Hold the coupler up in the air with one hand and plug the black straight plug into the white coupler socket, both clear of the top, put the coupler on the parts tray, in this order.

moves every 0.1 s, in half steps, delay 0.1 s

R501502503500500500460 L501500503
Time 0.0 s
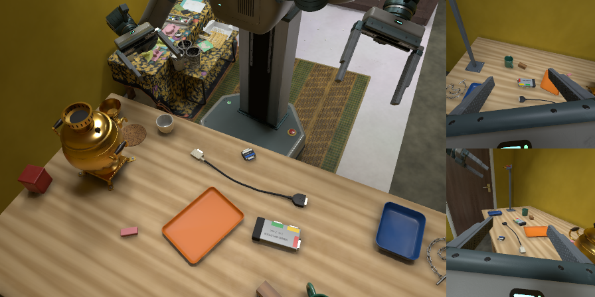C554 R445685462559508420419510442128e406741575 L576649394461553424408471526128e668629499

R508504498503500502460
R519510490509500505460
R541518477516500512478
R559526465525502517500
R576534456531502522500
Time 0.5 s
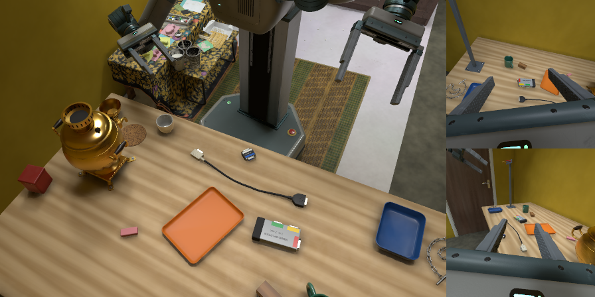C554 R449687459559515420419511442066e405740572 L576649394461553424408471526128e668629498

R589538449538502526500
R595540446541502528500
R599538444543502529500
R599538444545504530500
R599538444545504530500e544428306
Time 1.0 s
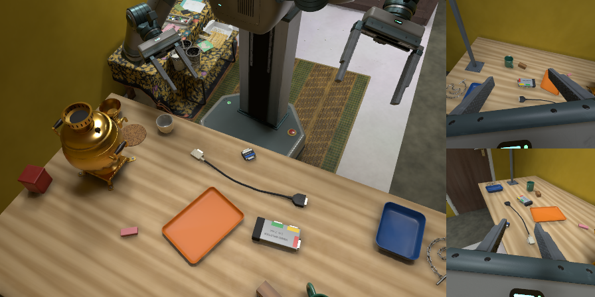C554 R467694448553544427417511446066e403734543 L576649394462553424408471526128e668629498

R599538444545502530500e551418317
R600538446544502532500e534394331
R599540448544502532500e515364345
R596542449544502532500e507342354
R592546451545502530500e521340367
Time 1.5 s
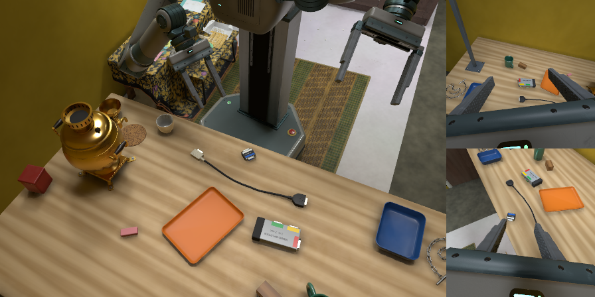C554 R487702437539574445414509450066e411716508 L576649393462553424408471526128e668629499

R589550452545502530500e540344378
R588554455543502529500e562360391
R584560458544502527500e582372401
R577570461544502527500e592384415
R570578466544502527500e603400428
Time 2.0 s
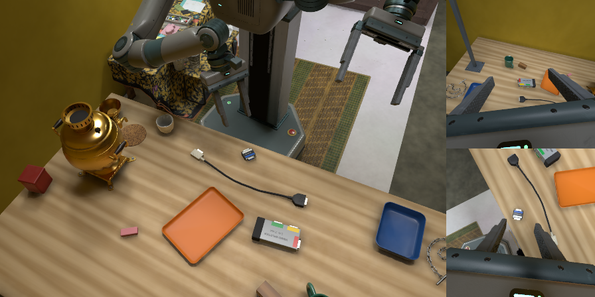C554 R507714427518595473411504454066e424682480 L576649393462553424408471526128e668629499

R553584475541502526500e600414442
R538582485535502523500e593446458
R522572494529502519500
R512558500523502513500
R505538503514500508500
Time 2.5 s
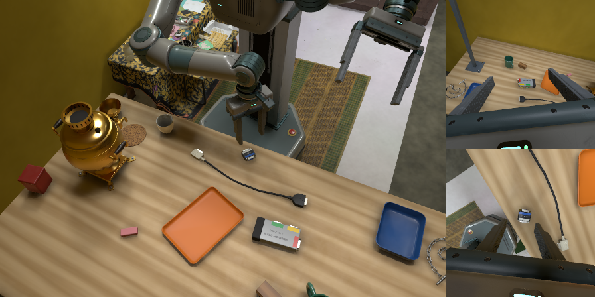C554 R514728423503600495410500456066e440672472 L576649393462553424408471526128e668629499

R501522503
hold
hold
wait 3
R500500504
R500502504
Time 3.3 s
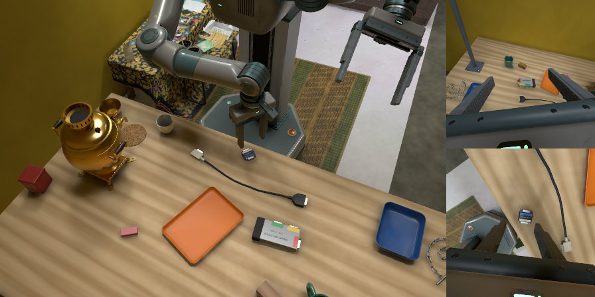C554 R514732423500600500410500456066e445672471 L576649393461553424408471526128e668629499

hold
R500502504
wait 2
R496514491500502500490
R494530478
R494548471
R495560472500502500500
